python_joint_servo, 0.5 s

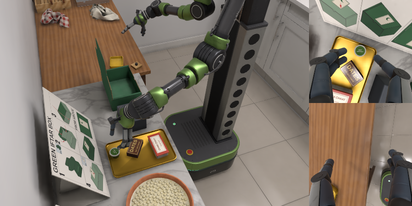R joints 65 -20 97 66 -54 71, 328 -490 867, 37 -31 -88, -93 -15 -34, 126, tips 0 -75 146, 12 74 147, -12 74 147. L joints 22 19 69 45 -74 66, 658 362 924, 42 11 -90, 25 -97 0, 63, tips 0 41 145, 12 -40 147, -12 -40 147. Torso joints 775. Base. Camera 753 1055 1837, -24 -65 -72, -94 35 0
right.servo_j([1.134, -0.348, 1.693, 1.154, -0.941, 1.231])
right.gripper.move(0.126)
right.move_thumb(0.000, -0.075, 0.146)
right.move_index(0.012, 0.074, 0.147)
right.move_middle(-0.012, 0.074, 0.147)
left.servo_j([0.379, 0.334, 1.201, 0.786, -1.289, 1.147])
left.gripper.move(0.063)
left.move_thumb(0.000, 0.041, 0.145)
left.move_index(0.012, -0.040, 0.147)
left.move_middle(-0.012, -0.040, 0.147)
torso.move(0.775)
base.move(0.000, 0.000, 0.000)

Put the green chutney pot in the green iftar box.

right.servo_j([1.133, -0.348, 1.691, 1.154, -0.940, 1.230])
left.servo_j([0.376, 0.403, 0.985, 0.823, -1.184, 1.037])
left.gripper.move(0.064)
left.move_index(0.012, -0.041, 0.146)
left.move_middle(-0.012, -0.041, 0.146)
